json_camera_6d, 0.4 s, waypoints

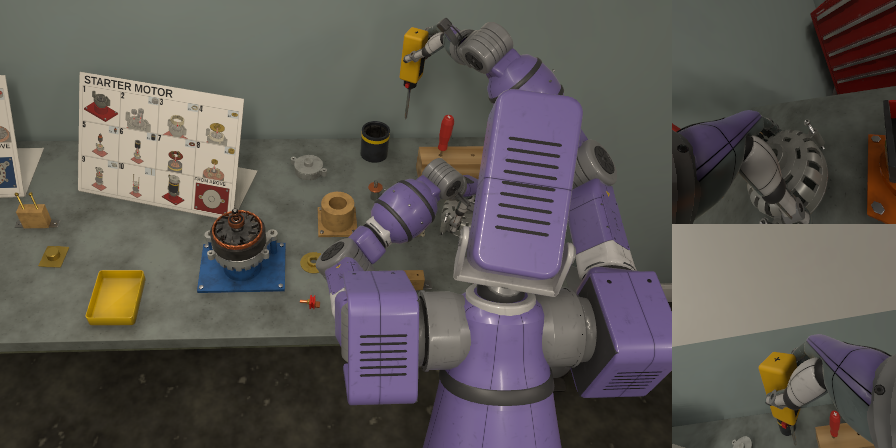R 166 -357 1328, -65 25 71, 30 -78 55, 34, tips 24 28 127, 21 79 127, 3 75 128, -13 71 123. L 323 -24 1544, 7 65 76, -68 59 -44, 96, tips 16 15 121, 21 -113 121, 4 -113 123, -13 -109 120. Base. Camera 1151, 2 -68 -73
{"right": {"position": [0.166, -0.357, 1.328], "rotation": [-0.694, -0.577, -0.432, 0.301, -0.777, 0.553], "gripper": 0.034, "thumb": [0.024, 0.028, 0.127], "index": [0.021, 0.079, 0.127], "middle": [0.003, 0.075, 0.128], "ring": [-0.013, 0.071, 0.123]}, "left": {"position": [0.323, -0.024, 1.544], "rotation": [0.728, 0.486, -0.483, -0.682, 0.586, -0.438], "gripper": 0.096, "thumb": [0.016, 0.015, 0.121], "index": [0.021, -0.113, 0.121], "middle": [0.004, -0.113, 0.123], "ring": [-0.013, -0.109, 0.120]}, "base": [0.000, 0.000, 0.000]}

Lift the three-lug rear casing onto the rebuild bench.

{"right": {"position": [0.166, -0.357, 1.327], "rotation": [-0.694, -0.576, -0.433, 0.301, -0.777, 0.552], "gripper": 0.020, "thumb": [0.019, 0.067, 0.111], "index": [0.021, 0.062, 0.124], "middle": [0.004, 0.062, 0.124], "ring": [-0.012, 0.061, 0.121]}, "left": {"position": [0.323, -0.014, 1.555], "rotation": [0.728, 0.487, -0.483, -0.682, 0.586, -0.437], "gripper": 0.096, "thumb": [0.013, -0.024, 0.123], "index": [0.018, -0.071, 0.126], "middle": [0.006, -0.092, 0.125], "ring": [-0.009, -0.094, 0.123]}, "base": [0.000, 0.000, 0.000]}
